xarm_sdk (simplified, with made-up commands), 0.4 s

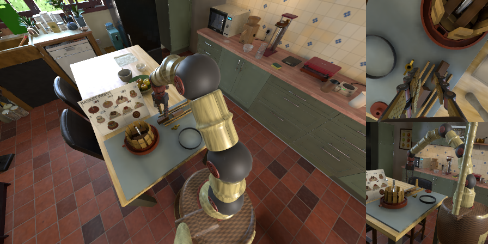R 623 114 208, -1 1 -100, 65 76 0, 30. Base. Camera 47 170 911, 53 -19 -82, -33 -94 0
arm.set_servo_cartesian([623.3, 114.3, 208.3, -179.9, -0.7, 139.1])
arm.set_gripper_position(192)
base.move(0.0, 0.0, 0.0)

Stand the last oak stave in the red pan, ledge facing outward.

arm.set_servo_cartesian([687.2, 25.5, 203.4, -179.8, -0.1, 128.1])
base.move(-0.1, 0.1, 0.0)
